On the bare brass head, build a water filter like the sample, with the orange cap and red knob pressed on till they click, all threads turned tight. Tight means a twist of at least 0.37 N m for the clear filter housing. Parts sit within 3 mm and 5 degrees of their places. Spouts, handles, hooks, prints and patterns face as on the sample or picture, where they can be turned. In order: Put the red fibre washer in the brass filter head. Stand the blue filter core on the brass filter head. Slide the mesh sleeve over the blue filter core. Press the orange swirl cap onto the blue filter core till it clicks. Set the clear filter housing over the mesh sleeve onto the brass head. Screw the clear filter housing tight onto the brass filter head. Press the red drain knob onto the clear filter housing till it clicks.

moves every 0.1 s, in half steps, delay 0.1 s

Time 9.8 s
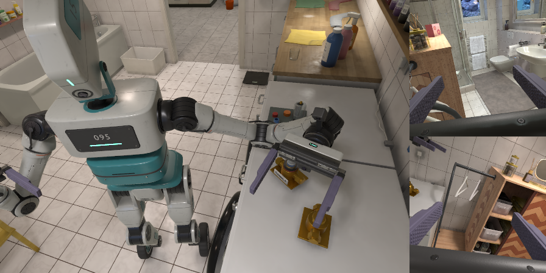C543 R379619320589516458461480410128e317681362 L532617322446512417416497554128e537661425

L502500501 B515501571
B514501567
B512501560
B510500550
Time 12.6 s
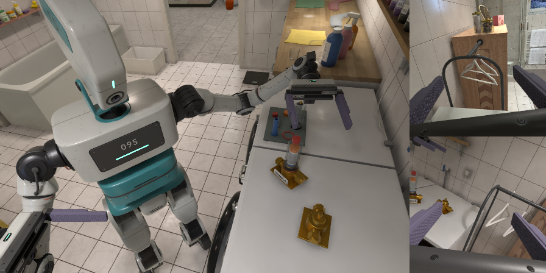C543 R434619303598517506509480402128e357681312 L567617378492512401400497508128e524661469

B503500515
B503500514
B503500513
B502500511
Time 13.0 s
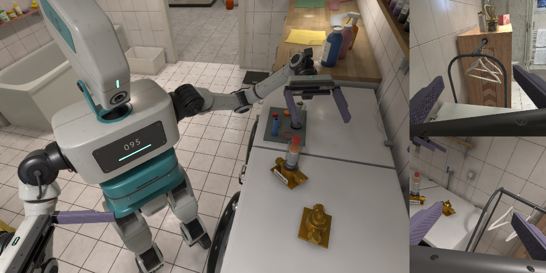C543 R439619303598517510513480403128e362681309 L569617384496512401400497503128e521661472

B502500510
B502500508
B501500507
B501500506
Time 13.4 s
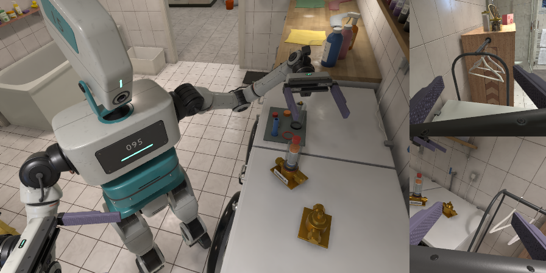C543 R442619303598517513516480403128e365681307 L570617387499512401400497501128e520661474

hold
B501500502
hold
hold
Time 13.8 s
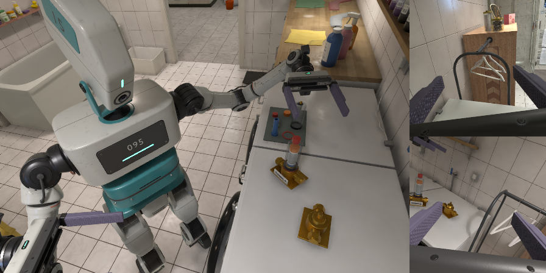C543 R444619303598517514517480403128e366681306 L570617389500512401400497500128e520661475

B500500501
hold
B500500502
B500500503
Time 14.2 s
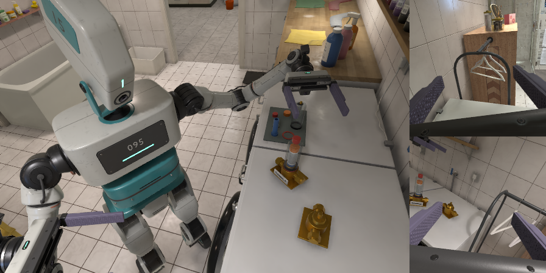C543 R444619303598517514517480404128e366681306 L571617389500512401400497499128e519661475

B501500504
B501500504
B501500505
B501500505
